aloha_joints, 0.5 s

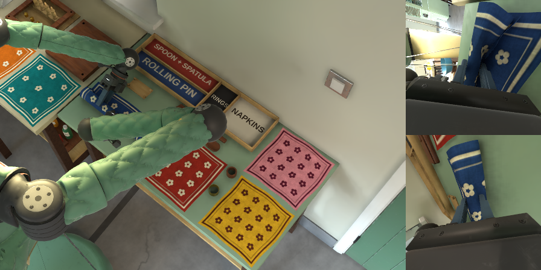R joints 82 32 -127 125 20 -88 39, 616 -116 34, 67 -18 -72, -69 18 -70, 27. L joints 76 15 -110 74 121 -104 -46, 659 7 34, -80 21 -56, 55 -14 -83, 30. Torso joints 735. Base. Camera -161 -813 1809, 43 19 -88, 42 -91 0
[1.323, 0.259, -1.913, 1.292, 2.118, -1.815, -0.799, 0.27, 1.438, 0.559, -2.217, 2.187, 0.345, -1.536, 0.681, 0.25, 0.735, 0.000, 0.000, 0.000]

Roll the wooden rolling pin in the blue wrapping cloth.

[1.350, 0.292, -1.898, 1.365, 2.050, -1.738, -0.784, 0.42, 1.441, 0.563, -2.214, 2.187, 0.358, -1.525, 0.674, 0.16, 0.735, 0.000, 0.000, 0.000]
